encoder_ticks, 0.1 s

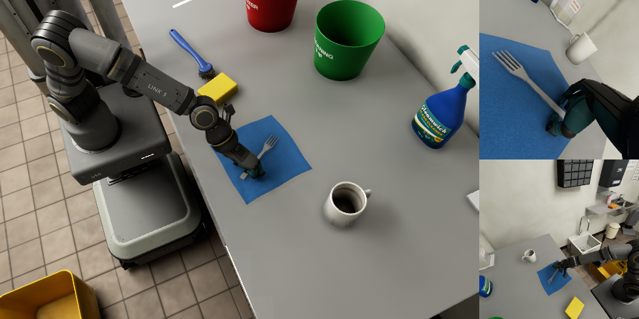R joints -32 15 17 111 -44 22 54, 396 345 -2, 2 2 -100, 86 50 3, 11, tips 14 22 90, 15 56 91, 5 36 62. Torso joints 472. Camera 784 173 842, -45 17 -88, 40 92 -2
1678,2223,2246,3312,1551,2303,2662,11,14,22,90,15,56,91,5,36,62,472

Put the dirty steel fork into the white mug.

1674,2226,2242,3313,1543,2300,2671,12,14,22,91,14,56,91,5,36,62,472
